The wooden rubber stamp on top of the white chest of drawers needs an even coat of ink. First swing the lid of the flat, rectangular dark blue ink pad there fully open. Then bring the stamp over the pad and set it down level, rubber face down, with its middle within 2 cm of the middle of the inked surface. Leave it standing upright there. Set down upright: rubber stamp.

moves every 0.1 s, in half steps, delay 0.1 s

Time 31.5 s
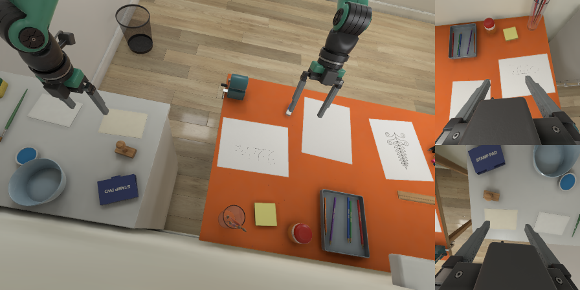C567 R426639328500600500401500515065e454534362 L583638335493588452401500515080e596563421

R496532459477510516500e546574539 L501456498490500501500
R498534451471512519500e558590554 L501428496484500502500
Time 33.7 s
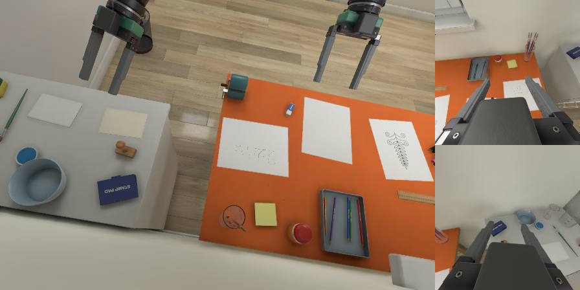C567 R447603322462555425411500545062e499567422 L582602333489570429401500515080e599555437

hold
hold
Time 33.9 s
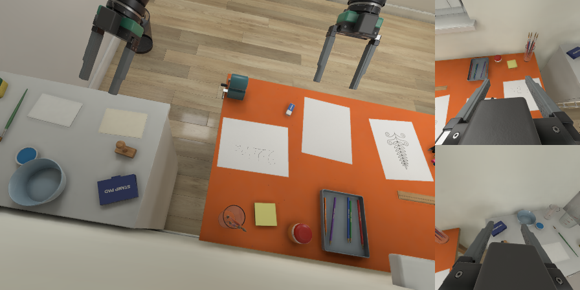C567 R447603322462554425411500545062e499567422 L582602333489570429401500515080e599555437

R500502500
R500506500e500506500 L500506500e499506502
R500516500e500516500 L500516500e499514502
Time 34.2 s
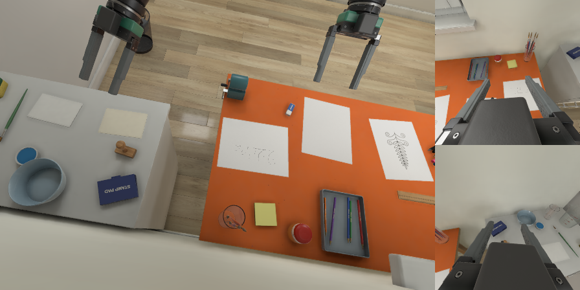C567 R447604322462554425411500545062e499567422 L582602333489570429401500515080e599555437

R500528500e500530500 L500528500e499528502
R500540500e500542500 L500540500e499540502
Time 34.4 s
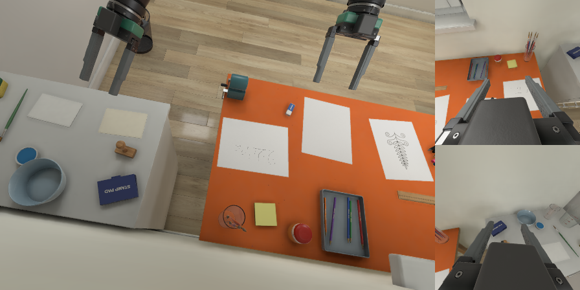C567 R447604322462554425411500545062e499568422 L582603333489570429401500515080e598556437

R500550500e500550500 L500550500e499548502
R500562500e500552500 L500562500e499552502
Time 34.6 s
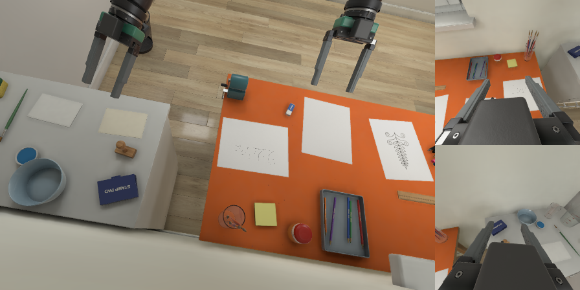C567 R447608322462554425411500545062e499571422 L582606333489570429401500515080e598559437

R500562500e500552500 L500562500e500552500
R500558500e500552500 L500558500e502552501
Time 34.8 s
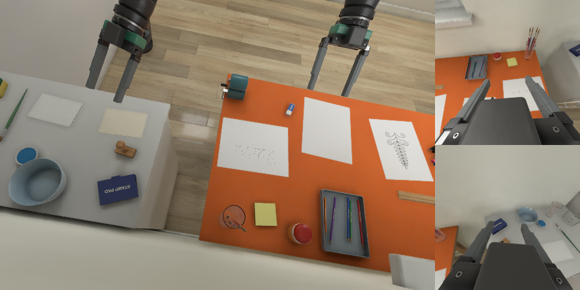C567 R447612322462554425411500545062e499575422 L582611333489570429401500515080e598563437

R500552500e500552500 L500554500e502552501
R500552500e500552500 L500552500e501552503
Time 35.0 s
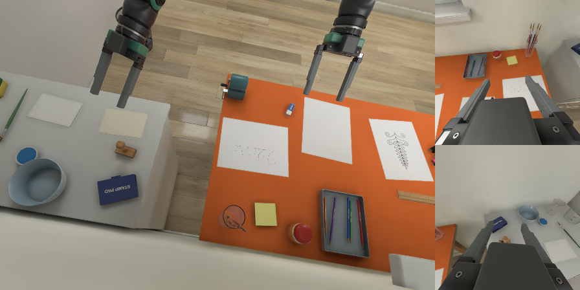C567 R447618322462554425411500545062e499579422 L582616333489570429401500515080e598568437

R500552500e500552500 L500552500e499552502
R500552500e500552500 L500552500e499552502
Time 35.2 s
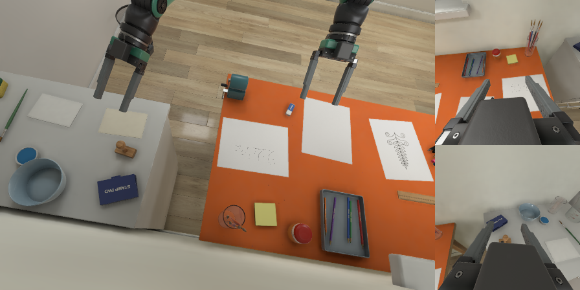C567 R447622322462554425411500545062e499584422 L582620333489570429401500515080e598572437

R500550500e500552500 L500550500e499552502
R500552500e500552500 L500552500e501552503
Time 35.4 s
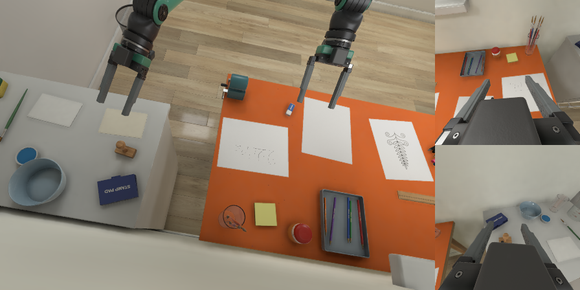C567 R447628322462554425411500545062e499590422 L582626333489570429401500515080e598579437

R500552500e500552500 L500550500e501552503
R500554500e500552500 L500554500e502552501
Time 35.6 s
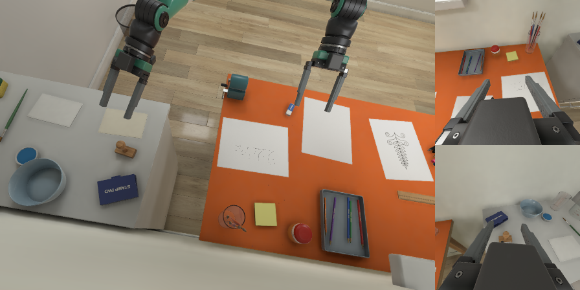C567 R447631322462554425411500545062e499593422 L582629333489570429401500515080e598581437

R500552500e500552500 L500552500e502552501
R500552500e500552500 L500552500e499552502
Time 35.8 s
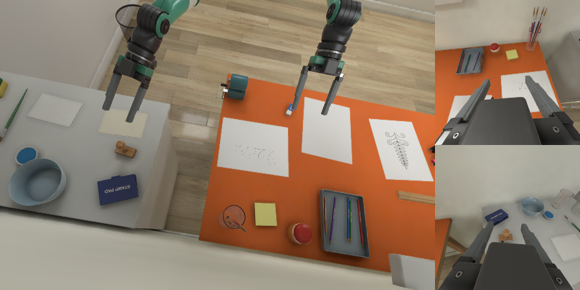C567 R447635322462554425411500545062e499597422 L582634333489570429401500515080e598586437

R500550500e500552500 L500548500e499552502
R500550500e500552500 L500550500e499552502
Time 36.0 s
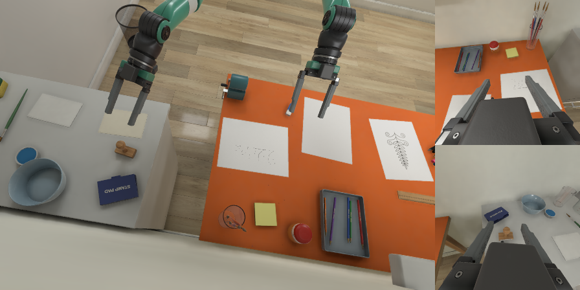C567 R447640322462554425411500545062e499601422 L582638333489570429401500515080e598590437

R500552500e500552500 L500552500e502552501
R500550500e500552500 L500552500e502552501
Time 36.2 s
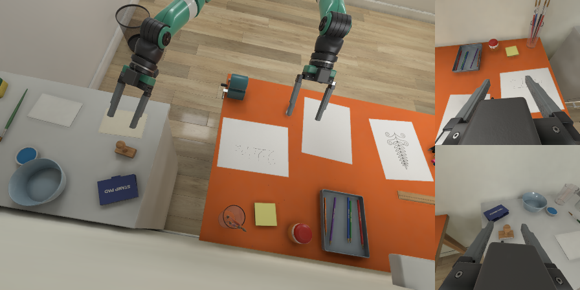C567 R447644322462554425411500545062e499606422 L582642333489570429401500515080e598594437

R500552500e500552500 L500554500e500552500
R500552500e500552500 L500552500e499552502
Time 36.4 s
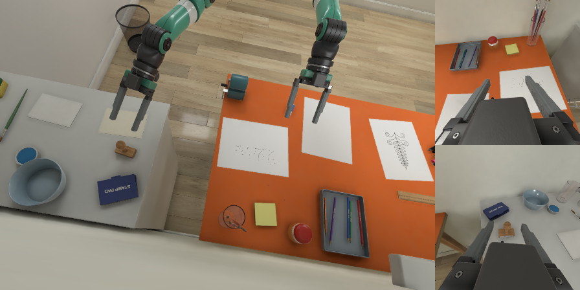C567 R447649322462554425411500545062e499610422 L582647333489570429401500515080e598599437

R500552500e500552500 L500552500e499552502
R500548500e500552500 L500548500e499552502
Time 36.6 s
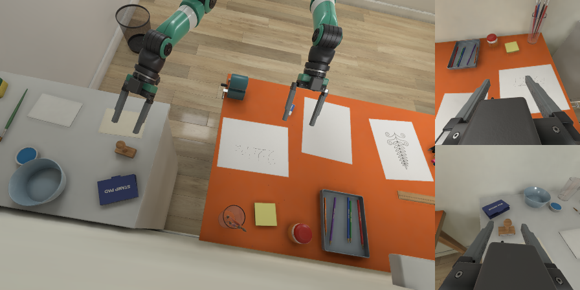C567 R447654322462554425411500545062e499617422 L582652333489570429401500515080e598605437

R500540500e500552500 L500540500e501552503
R500530500e500544500 L500530500e501542503
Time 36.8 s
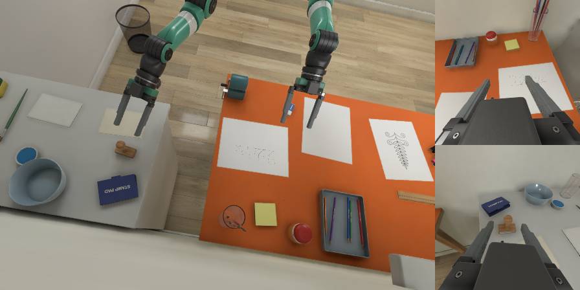C567 R447658322462554425411500545062e499621422 L583656333489570429401500515080e598610437

R500518500e500528500 L500518500e502526501
hold
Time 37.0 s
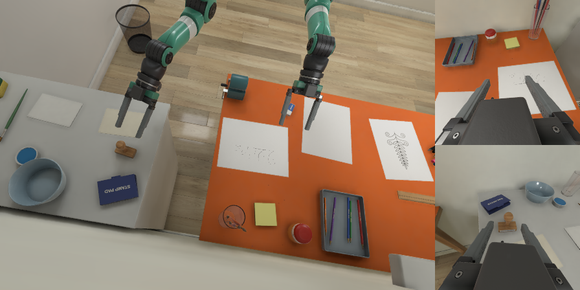C567 R447660322462554425411500545062e499623422 L583658333489570429401500515080e598612437

hold
hold
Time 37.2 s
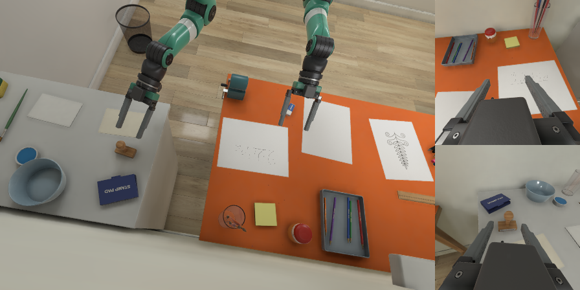C567 R447661322462554425411500545062e499625422 L582659333489570429401500515080e598613437

R495504492503500499500
R489508483504500498500
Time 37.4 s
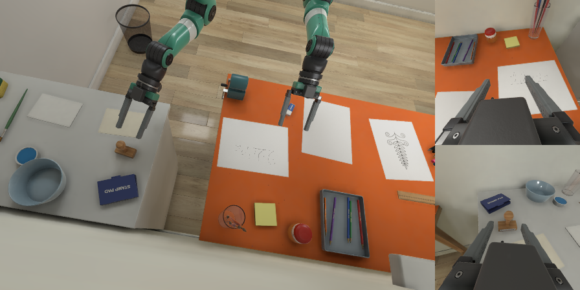C567 R447661322462555425411500545062e499625422 L583659333489570429401500515080e598613437

R481514466508500495500
R473520454510500495500
